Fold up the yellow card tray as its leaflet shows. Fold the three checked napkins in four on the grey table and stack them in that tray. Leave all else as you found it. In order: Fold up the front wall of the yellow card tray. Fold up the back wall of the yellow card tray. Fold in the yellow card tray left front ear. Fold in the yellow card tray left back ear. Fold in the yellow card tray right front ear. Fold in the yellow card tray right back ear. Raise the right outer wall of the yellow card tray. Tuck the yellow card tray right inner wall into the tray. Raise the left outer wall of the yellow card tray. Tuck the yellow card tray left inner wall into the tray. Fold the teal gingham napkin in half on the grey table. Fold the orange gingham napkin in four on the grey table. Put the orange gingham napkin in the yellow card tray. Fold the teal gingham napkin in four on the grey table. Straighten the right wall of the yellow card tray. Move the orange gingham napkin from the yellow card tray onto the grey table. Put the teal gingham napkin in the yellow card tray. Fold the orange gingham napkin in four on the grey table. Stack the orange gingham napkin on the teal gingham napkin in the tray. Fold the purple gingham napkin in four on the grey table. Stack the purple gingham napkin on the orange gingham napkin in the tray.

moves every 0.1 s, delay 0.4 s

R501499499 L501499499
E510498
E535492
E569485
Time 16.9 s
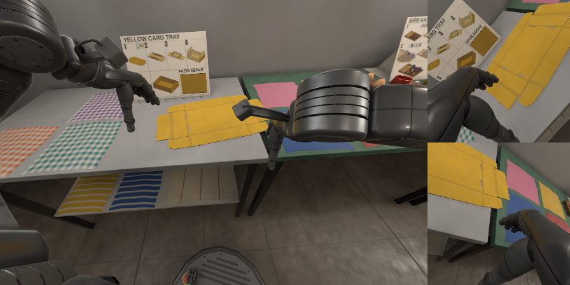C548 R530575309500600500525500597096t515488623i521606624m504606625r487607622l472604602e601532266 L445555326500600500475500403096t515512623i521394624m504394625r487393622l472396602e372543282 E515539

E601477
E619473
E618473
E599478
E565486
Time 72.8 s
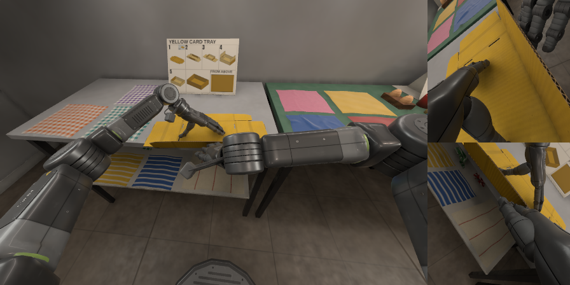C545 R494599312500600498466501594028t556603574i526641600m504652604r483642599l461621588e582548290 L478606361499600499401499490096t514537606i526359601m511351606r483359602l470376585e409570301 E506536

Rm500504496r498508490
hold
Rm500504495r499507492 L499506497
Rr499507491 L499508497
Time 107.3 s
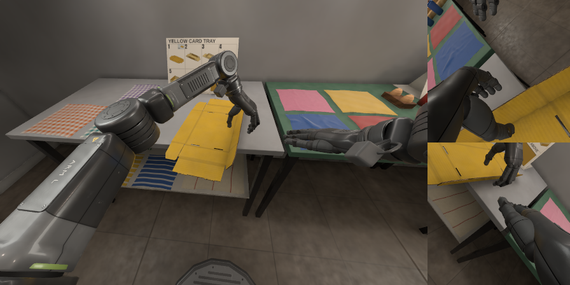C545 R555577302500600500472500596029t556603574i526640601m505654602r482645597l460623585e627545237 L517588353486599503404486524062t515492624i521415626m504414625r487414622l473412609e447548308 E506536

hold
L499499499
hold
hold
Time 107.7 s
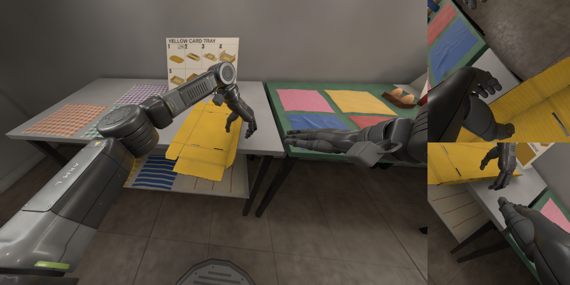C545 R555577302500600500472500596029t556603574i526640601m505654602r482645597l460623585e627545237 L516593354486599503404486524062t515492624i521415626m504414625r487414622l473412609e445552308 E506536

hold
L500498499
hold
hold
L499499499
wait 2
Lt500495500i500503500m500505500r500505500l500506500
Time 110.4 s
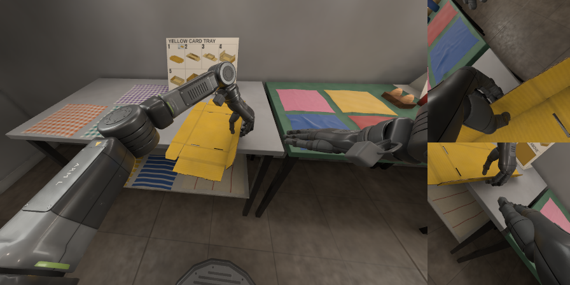C545 R555577302500600500472500596029t556603574i526641601m505654602r482645597l460623585e627545237 L516593354486599503404486524018t515472625i521441626m504438625r488437622l473437609e446552308 E506536

Lt500499500m500505500r500505500l500504500
Lt500495498i500504498m500500499r500508500l500506500
Lt500490497i500506498m500500499l501501500
Lt501484495i499507498m500500499l501501500
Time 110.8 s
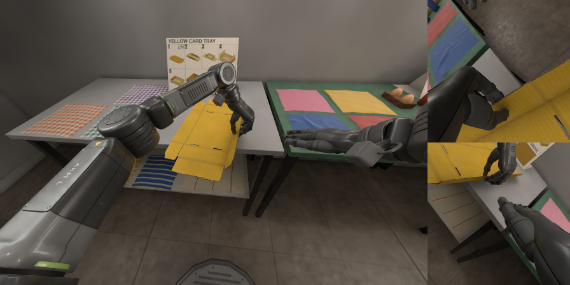C545 R555577302500600500472500596029t556603574i526641601m505654602r482645597l460623585e627545237 L516593354486599503404486524005t515466625i521448626m504444625r488443622l472443609e446552308 E506536

Lt502482494m500502499r500502499l501501500
Lt501484495r501503498l500501499
Lr501504498l500502499
Lt501486495i500507497
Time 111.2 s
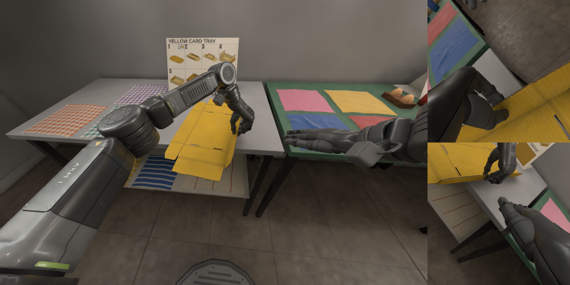C545 R555577302500600500472500596029t556603574i526641601m505654602r482645597l460623585e627545237 L516593354486599503404486524003t515467625i521451625m504447625r487451622l472448610e446552308 E506536

Ll501501500
hold
hold
L500499501500498499500
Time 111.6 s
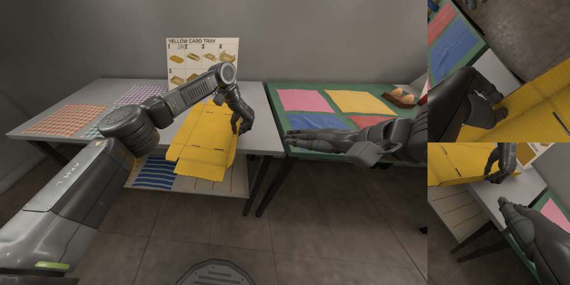C545 R555577302500600500472500596029t556603574i526641601m505654602r482645597l460623585e627545237 L516593354486599503404486524000t515464624i520450625m504448624r487450622l472448609e446552308 E506536

L501498502500495499500
L503498504500492500500
L503498506500490500500
L504499507500488499500
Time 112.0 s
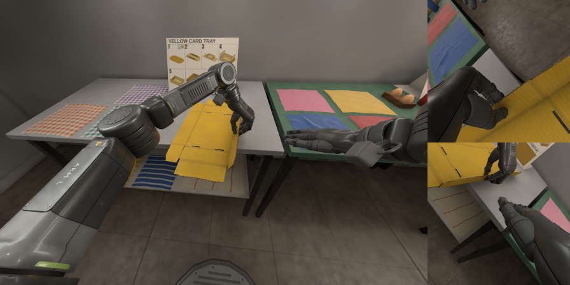C545 R555577302500600500472500596029t556603574i526641600m505654602r482645597l460623585e627545237 L516593354486599503404486524000t515464624i521450625m504448624r487451622l472448610e446552308 E506536

L503499507501488499500
L503499507501488499500
L502499507500488500500
L502499508500488500500e503495499
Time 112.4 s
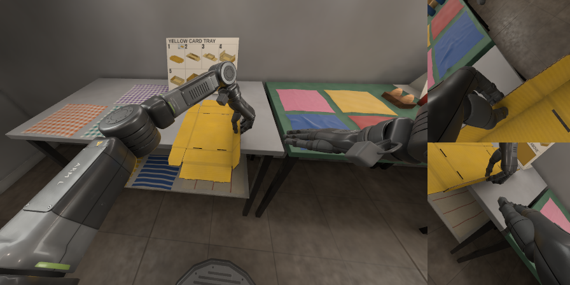C545 R555577302500600500472500596029t556603574i526641600m505654602r482645597l460623585e627545237 L518593355486599502402486515000t515463624i522450625m504448624r487451622l473448609e447551308 E506536

L501499508500489499500
L501499509501489499500
L500499509501488499500
L500499509501488500500t501487496r501505498
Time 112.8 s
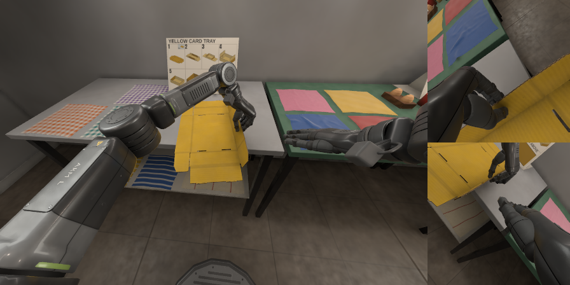C545 R555577302500600500472500596029t556603574i526641600m505654602r482645597l460623585e627545237 L519593359487599499401487499000t515463624i522450625m504448624r487451622l473448609e447551308 E506536

L499499508500488499500
L499499508500488499500
L498499509500488499500
L498499509500489500500
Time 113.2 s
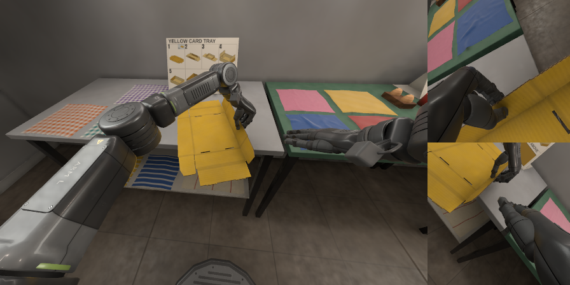C545 R555577302500600500472500596029t556603574i526641600m505654602r482645597l460623585e627545237 L520593362487599498402487485000t515464624i522450625m504448624r487451622l473448610e448550308 E506536

L498499508501489500500
Ri500500499 L497499508501488500500
L496499508501488499500
Ri500500499 L495499509500488499500
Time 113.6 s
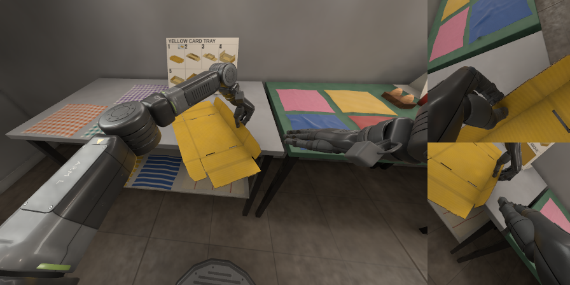C545 R555577302500600500472500596029t556603574i526641600m505654602r482645597l460623585e627545237 L520593366489599496406488467000t516464624i522450625m504448624r487451622l473448609e448549308 E506536

Ri501504495 L496499509500489499500
L495499509501489500500
L495499509501488500500
Ri500504495 L493499509501488500500
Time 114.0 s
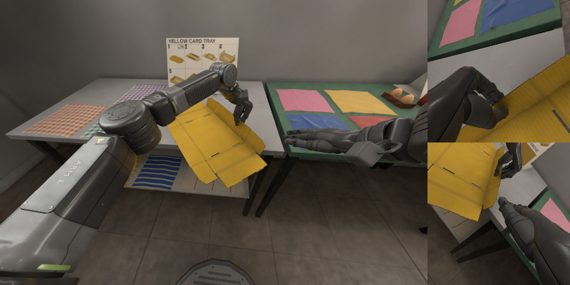C545 R555577302500600500472500596028t556603574i526639602m505654602r482645597l460623585e627545237 L519593370490599494413488453000t516464624i522450625m504448624r487451622l473448609e448549308 E506536

L493499508500488499500
L493499508501488500500i499507498r501505497e500495499
L493499508501489500500e501494499
L492499508501489500500
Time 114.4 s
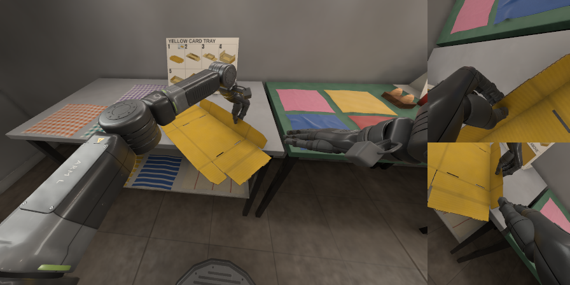C545 R555577302500600500472500596029t556603574i527640601m505654602r482645597l460623585e627545237 L518593374491599493421489440000t516464624i522450625m504448624r487451622l473448609e448548308 E506536

L491499508500489499500
L490499508500488500500
L490499507501488500500
L490499506501488500500
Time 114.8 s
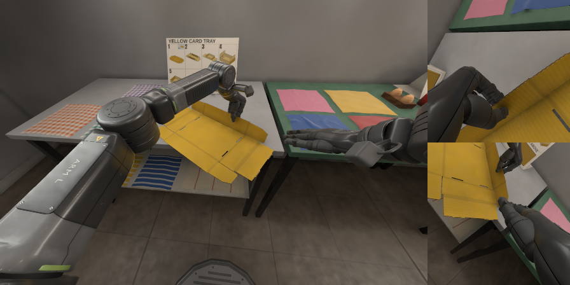C545 R555577302500600500472500596029t556603574i526641601m505654602r482645597l460623585e627545237 L516593377492599492432489428000t516464624i522450626m504448624r487451622l473448609e448546308 E506536

L490499507501488499500
L489499507501488500500
L489500506501488500500
L488500505501488500500
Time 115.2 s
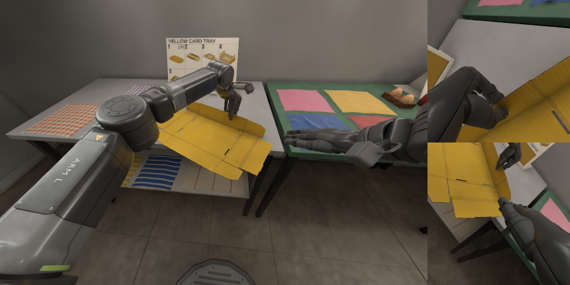C545 R555577302500600500472500596029t556603574i526641600m505654602r482645597l460623585e627545237 L513593380494599491442489419000t515464624i521450625m504448624r487451622l473448609e448546308 E506536

L488500506500488500500
L486500507500488500500t501487496i499506498
L487500507501488500500
L486500507501488500500
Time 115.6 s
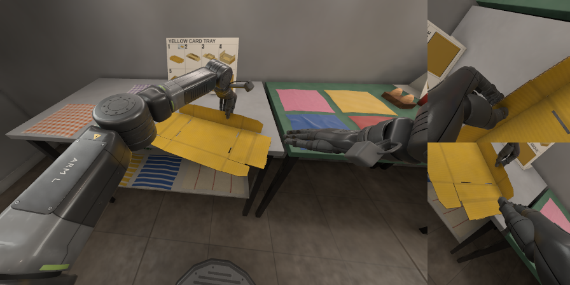C545 R555577302500600500472500596029t556603574i526641600m505654602r482645597l460623585e627545237 L509593384496600491458490410000t515464624i521450625m504448624r487451622l473448609e447545308 E506536

L487500506501489500500i499505498
L489500505500490500500l500501499
L491500504500493500500
L494500502501496500500
